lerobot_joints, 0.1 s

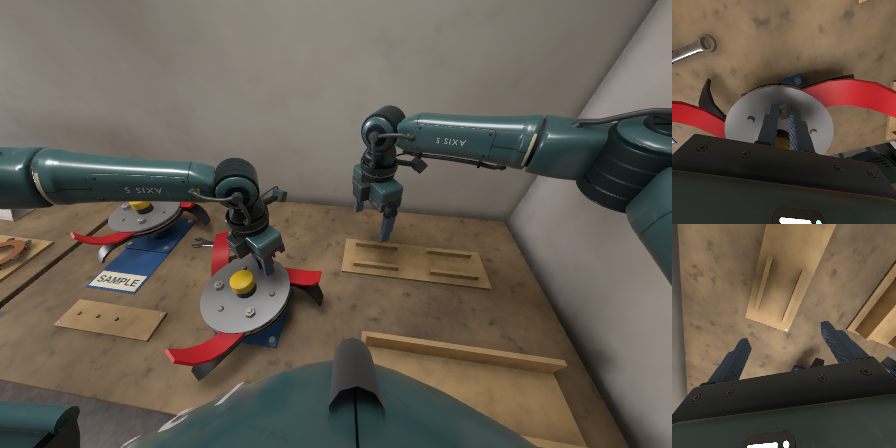R joints 98 18 -100 80 -81 83 -58, 511 -51 166, 0 1 -100, -87 -49 0, 98. L joints 99 45 -109 115 -90 76 -149, 405 174 119, 0 0 -100, -61 -79 0, 16. Torso joints 444. Base. Camera 112 5 527, 73 4 -68, 6 -100 0
{"right_j1.pos": 97.7, "right_j2.pos": 17.5, "right_j3.pos": -100.5, "right_j4.pos": 79.8, "right_j5.pos": -81.2, "right_j6.pos": 83.1, "right_j7.pos": -58.2, "right_grip.pos": 89, "left_j1.pos": 99.4, "left_j2.pos": 45.5, "left_j3.pos": -109.2, "left_j4.pos": 115.2, "left_j5.pos": -89.5, "left_j6.pos": 76.1, "left_j7.pos": -148.9, "left_grip.pos": 15, "t1.pos": 443.7, "forward.pos": 0.0, "left.pos": 0.0, "turn_left.pos": 0.0}

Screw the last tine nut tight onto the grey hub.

{"right_j1.pos": 97.7, "right_j2.pos": 17.5, "right_j3.pos": -100.5, "right_j4.pos": 79.8, "right_j5.pos": -81.2, "right_j6.pos": 83.1, "right_j7.pos": -58.2, "right_grip.pos": 89, "left_j1.pos": 99.4, "left_j2.pos": 45.7, "left_j3.pos": -109.2, "left_j4.pos": 115.2, "left_j5.pos": -89.6, "left_j6.pos": 76.1, "left_j7.pos": -149.1, "left_grip.pos": 28, "t1.pos": 443.7, "forward.pos": 0.0, "left.pos": 0.0, "turn_left.pos": 0.0}
